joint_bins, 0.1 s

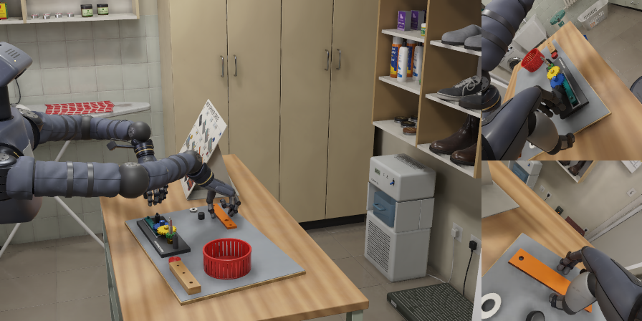R joints 82 -3 -94 53 54 -59 58, 677 95 27, 0 0 -100, 98 17 0, 43, tips 15 18 124, 24 76 126, 7 76 126, -10 40 66, -21 39 60. L joints 62 57 -64 118 90 -63 -21, 446 146 78, 0 0 -100, -26 97 0, 45, tips 15 -17 124, 21 -77 126, 4 -77 125, -12 -78 122, -27 -80 109. Torso joints 677. Base. Camera 399 -1708 828, 18 93 -32, 98 -19 -1

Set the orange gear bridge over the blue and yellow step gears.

128 128 128 127 128 128 128 114 128 128 128 128 128 128 128 128 128 128 128 128 128 128 128 128 128 128 128 128 128 128 120 128 128 128 128 128 128 128 128 128 128 128 128 128 128 128 128 128 128 128
